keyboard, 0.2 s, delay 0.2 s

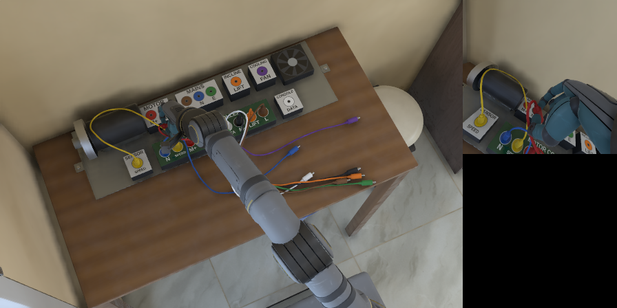R -162 1251 536, -30 95 -8, -38 -4 92, 2, tips 14 28 90, 16 48 92, 5 38 53. Base. Camera 1424, -1 94 35, 100 1 0

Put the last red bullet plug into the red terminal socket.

> a15 f10 w26 k2 e3 j7 x2
